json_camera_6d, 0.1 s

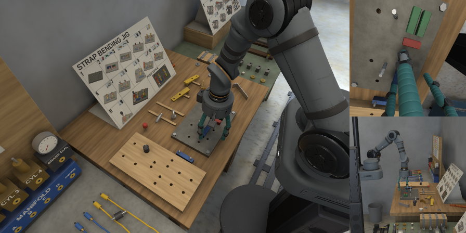R 144 60 857, 2 64 77, 90 -35 26, 82. Base. Camera 741, -2 -63 -77
{"arm": {"position": [0.144, 0.060, 0.857], "rotation": [-0.434, -0.687, 0.583, 0.901, -0.347, 0.262], "gripper": 0.082}, "base": [0.000, 0.000, 0.000]}

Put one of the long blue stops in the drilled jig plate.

{"arm": {"position": [0.145, 0.063, 0.861], "rotation": [-0.434, -0.686, 0.584, 0.901, -0.347, 0.262], "gripper": 0.072}, "base": [0.000, 0.000, 0.000]}
